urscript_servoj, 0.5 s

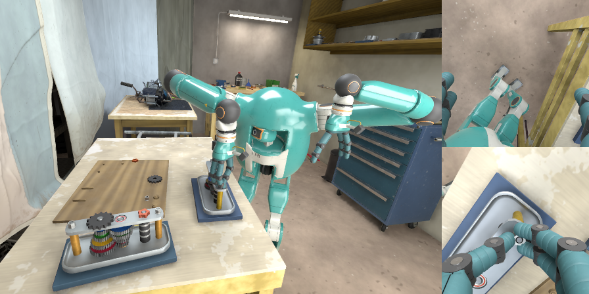R joints 130 55 -95 94 108 -79 82, 531 -96 126, 1 0 -100, 95 -32 1, 0, tips 0 -8 145, 12 7 146, -12 9 147. L joints 115 89 -57 131 -62 100 26, 358 231 217, 0 0 -100, 69 -73 0, 126, tips 0 75 145, 12 -74 147, -12 -74 147. Torso joints 387. Base. Camera 1170 75 503, -90 -26 -36, -30 95 7
servoj([2.2666, 0.9517, -1.6608, 1.6361, 1.8928, -1.3774, 1.4342]) # right
rq_move(255) # right
set_thumb([0.000, -0.008, 0.145]) # right
set_index([0.012, 0.007, 0.146]) # right
set_middle([-0.012, 0.009, 0.147]) # right
servoj([2.0026, 1.5556, -0.9952, 2.2856, -1.0878, 1.7389, 0.4564]) # left
rq_move(0) # left
set_thumb([0.000, 0.075, 0.145]) # left
set_index([0.012, -0.074, 0.147]) # left
set_middle([-0.012, -0.074, 0.147]) # left
set_torso([0.387])
set_base([0.000, 0.000, 0.0000])

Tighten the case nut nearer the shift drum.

servoj([2.2722, 0.9523, -1.6664, 1.6352, 1.8968, -1.3767, 1.5551]) # right
set_thumb([0.000, 0.009, 0.136]) # right
set_index([0.012, -0.004, 0.141]) # right
set_middle([-0.012, -0.006, 0.140]) # right
servoj([2.0031, 1.5552, -0.9952, 2.2861, -1.0875, 1.7390, 0.4574]) # left
